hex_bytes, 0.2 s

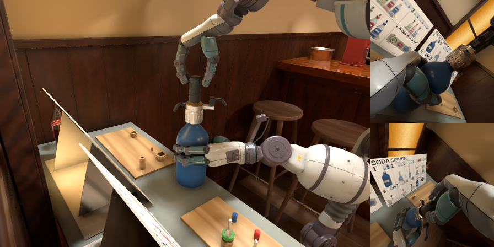R 35 159 671, 0 100 1, -85 0 53, 40, tips 21 28 153, 34 88 154, 9 88 154. L 28 373 679, -75 17 64, 65 0 76, 84, tips 22 -7 153, 30 -111 155, 6 -112 154. Base. Camera 498, 1 40 91, 100 -3 0

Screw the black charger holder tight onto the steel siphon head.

7F38078048107FD2D9AA88008008008008008008008008008008008008008008006BF800800800800800800800800800800800800
